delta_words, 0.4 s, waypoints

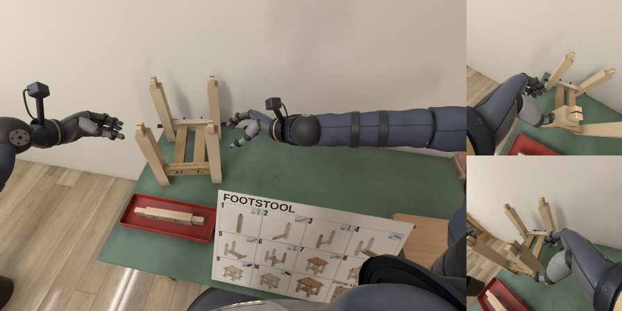R -2 475 426, -79 61 -7, -5 5 100, 64, tips 15 9 124, 24 86 125, 6 89 125, -10 40 66, -21 39 60. L -320 449 419, 76 62 21, 43 -23 -87, 50, tips 15 -15 124, 21 -80 126, 4 -81 126, -13 -82 122, -27 -84 109. Base. Head -14 54. Camera 718, 0 80 59, 100 0 0

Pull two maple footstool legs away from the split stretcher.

R left 8 down 93 near 5 tipaway 2 tipright 5 close 12t501511500i500493500m500491500r500499500l500500499 L right 2 down 100 near 6 tipaway 8 cw 14 tipright 7 open 4t500504500i500500500m500500500r500500500l500500500 B500500500
